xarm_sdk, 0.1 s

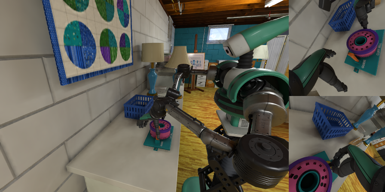R 421 -26 107, 0 1 -100, 51 -86 -1, 24, tips 15 28 124, 24 66 126, 7 67 126, -10 43 56, -22 42 51. L 449 217 133, 0 1 -100, -77 63 1, 96, tips 15 17 120, 21 -111 122, 4 -112 123, -12 -112 118, -28 -109 99. Base. Camera 303 800 548, 28 -90 -34, -96 -29 -1
right.set_servo_cartesian([421.1, -25.5, 107.5, -179.5, 0.0, 30.9])
right.set_gripper_position(209)
right.move_thumb(15.0, 27.9, 124.2)
right.move_index(23.6, 66.0, 125.5)
right.move_middle(6.6, 67.0, 125.7)
right.move_ring(-10.3, 42.9, 56.1)
right.move_little(-22.0, 41.6, 50.7)
left.set_servo_cartesian([448.6, 216.5, 133.2, 179.7, 0.6, -129.4])
left.set_gripper_position(850)
left.move_thumb(14.6, 17.1, 120.4)
left.move_index(20.8, -110.9, 121.9)
left.move_middle(3.6, -111.5, 123.0)
left.move_ring(-12.5, -112.0, 118.5)
left.move_little(-28.4, -109.0, 98.7)
base.move(0.0, 0.0, 0.0)

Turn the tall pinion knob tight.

right.set_servo_cartesian([420.1, -26.1, 107.1, -179.9, 0.3, 12.4])
right.set_gripper_position(77)
right.move_thumb(14.8, 44.8, 119.3)
right.move_index(22.1, 57.5, 123.3)
right.move_middle(6.3, 57.8, 122.6)
right.move_ring(-10.5, 43.3, 56.1)
right.move_little(-21.6, 41.6, 50.6)
left.set_servo_cartesian([448.0, 216.0, 133.8, 179.7, 0.6, -129.4])
left.move_thumb(14.7, 17.4, 120.4)
left.move_middle(4.1, -111.4, 122.8)
left.move_ring(-12.5, -111.8, 118.5)
left.move_little(-28.3, -108.9, 98.8)
base.move(0.0, 0.1, 0.0)
